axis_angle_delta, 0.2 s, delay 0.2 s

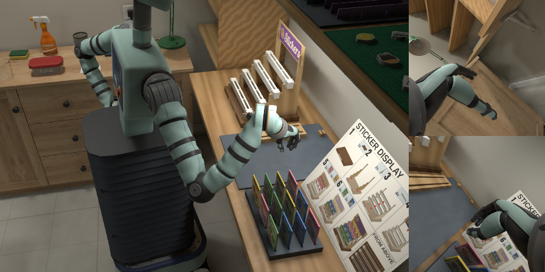R 388 -436 1028, 7 8 -99, 99 13 8, 15, tips 13 26 105, 18 53 105, 4 53 105. L 65 375 730, 47 33 -82, -67 -47 -57, 81, tips 13 10 103, 18 -89 104, 3 -90 105. Base. Camera -162 -1284 1844, 24 75 -62, 95 -32 -1

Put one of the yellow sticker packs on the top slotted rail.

right position: -1.7 -3.4 -4.3; rotation: -0.99 0.08 0.09 3.8; gripper: 1.5; thumb: -0.1 0.0 0.0; index: 0.0 0.1 0.0; middle: 0.0 0.0 0.0
left position: 0.0 0.0 0.0; rotation: -0.50 0.00 0.87 0.1
base: 0.0 0.0 0.0
